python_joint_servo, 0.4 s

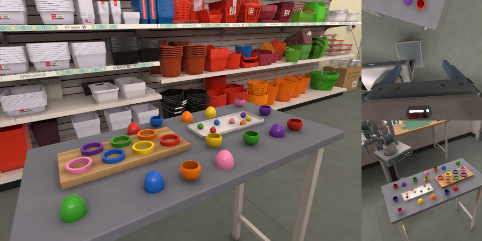R joints -3 -14 -45 125 -11 66 -37, 257 -236 310, 0 0 -100, 0 -100 0, 110. Torso joints 536. Base. Camera 323 495 304, 62 -70 -36, -76 -65 -4
arm.servo_j([-0.058, -0.246, -0.789, 2.173, -0.190, 1.149, -0.637])
arm.gripper.move(0.110)
torso.move(0.536)
base.move(0.000, 0.000, 0.000)

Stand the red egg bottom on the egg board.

arm.servo_j([-0.057, -0.248, -0.786, 2.175, -0.191, 1.150, -0.634])
base.move(0.085, 0.006, 0.148)
